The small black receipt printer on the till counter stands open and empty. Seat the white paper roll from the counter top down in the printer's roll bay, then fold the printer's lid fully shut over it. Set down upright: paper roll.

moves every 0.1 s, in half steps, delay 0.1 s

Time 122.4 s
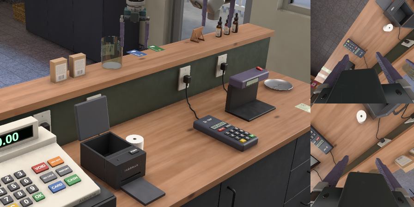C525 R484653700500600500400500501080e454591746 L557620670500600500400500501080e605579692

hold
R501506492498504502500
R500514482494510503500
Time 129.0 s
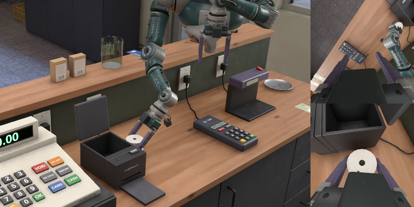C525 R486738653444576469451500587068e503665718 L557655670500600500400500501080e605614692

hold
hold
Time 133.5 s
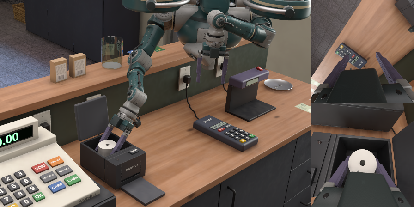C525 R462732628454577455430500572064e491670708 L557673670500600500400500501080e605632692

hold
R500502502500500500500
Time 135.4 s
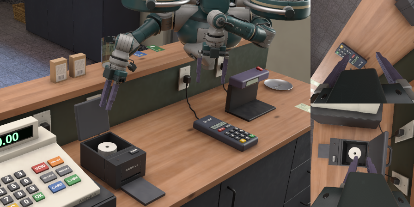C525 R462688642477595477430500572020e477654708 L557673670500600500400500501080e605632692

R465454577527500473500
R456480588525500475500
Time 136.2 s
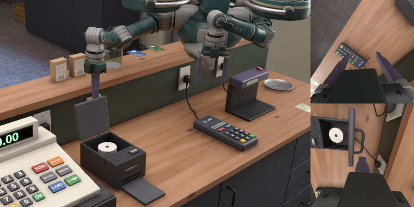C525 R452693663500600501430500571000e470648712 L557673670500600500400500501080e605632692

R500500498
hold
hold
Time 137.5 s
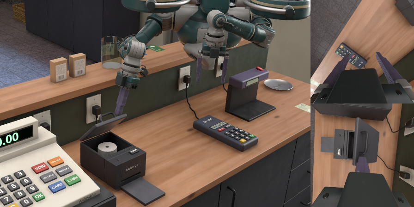C525 R475697639475594477430499572000e482657706 L557673670500600500400500501080e604632692

R534568464482498518500
R525566473484500514500
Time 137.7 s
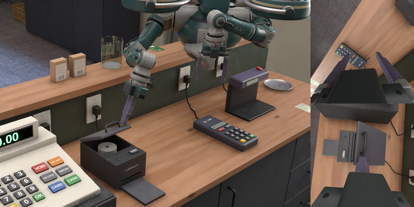C525 R480704634469590470430499571000e486661705 L557673670500600500400500501080e604632692

R516556484
R509544491496500504500
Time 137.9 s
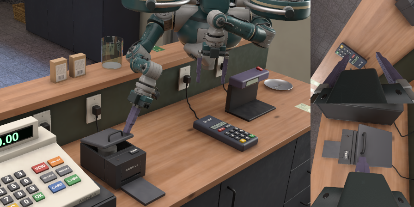C525 R482711632465587466430500572000e489665706 L557673670500600500400500501080e604632692

R503532494
R502522496
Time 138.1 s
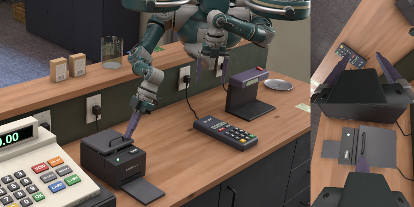C525 R483715631464586465430500571000e491666706 L557673670500600500400500501080e604632692

R500510498
hold
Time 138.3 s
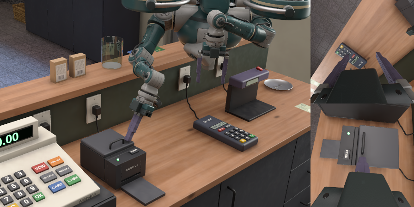C525 R483717631464586465430500571000e492667706 L557673670500600500400500501080e605632692

hold
R502486502500500498530
R503466506500500498540
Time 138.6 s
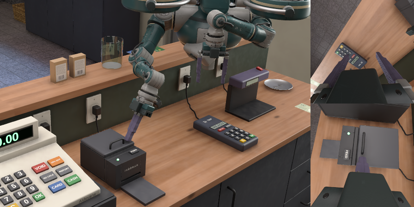C525 R483717631464586465430500571000e492667706 L557673670500600500400500501080e605632692

R501438512500500500540e478482499
R498424516500500500540e474476499
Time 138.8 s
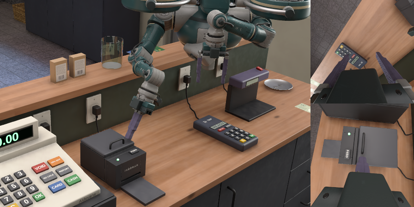C525 R484714631464587465430500571000e491666706 L557673670500600500400500501080e605632692

R492420517500500500540
R488424519502500500540
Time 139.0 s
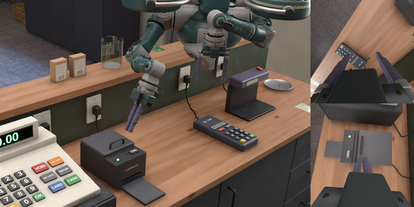C525 R484706633464586465430500571011e488664706 L557673670500600500400500501080e605632692

R486440515502500500540
R491458509502500500540
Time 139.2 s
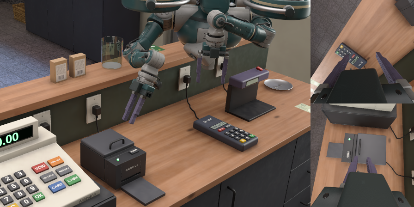C525 R482698635464586465430500571029e485662706 L557673670500600500400500501080e605632692

R495480506500500500540
R498494502500500500533
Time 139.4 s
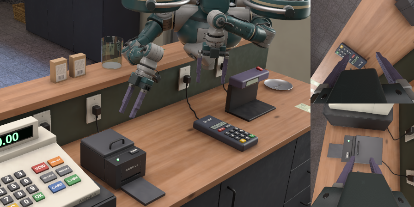C525 R481694635464587465430500571043e484660706 L557673670500600500400500501080e605632692

hold
hold
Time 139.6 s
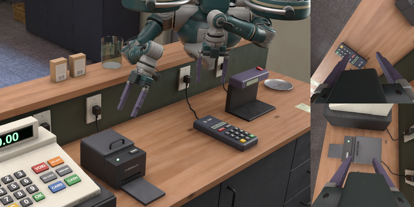C525 R481692636464587465430500571065e484660706 L557673670500600500400500501080e605632692

hold
hold
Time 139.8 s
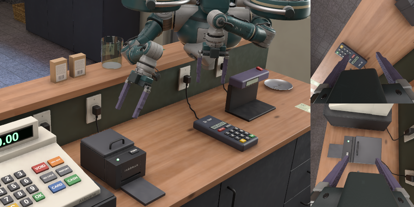C525 R481692636464587465430500571080e484660706 L557673670500600500400500501080e605632692

hold
hold
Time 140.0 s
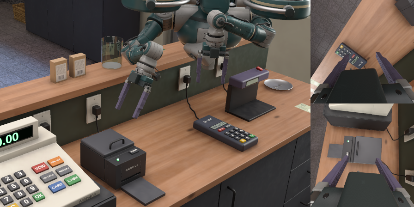C525 R481692636464587465430500571080e484660706 L557673670500600500400500501080e605632692

hold
hold
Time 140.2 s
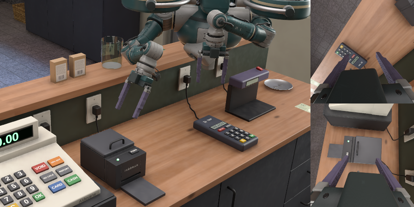C525 R481692636464587465430500571080e484660706 L557673670500600500400500501080e605632692

hold
hold
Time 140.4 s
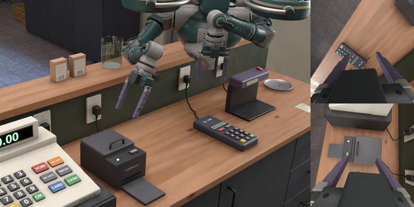C525 R481692636464587465430500571080e484660706 L557673670500600500400500501080e605632692

hold
hold
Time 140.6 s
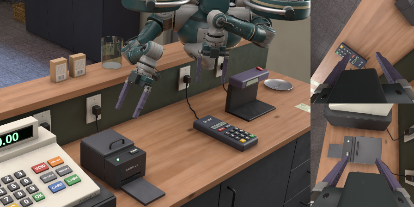C525 R481692636464587465430500571080e484660706 L557673670500600500400500501080e605632692

done
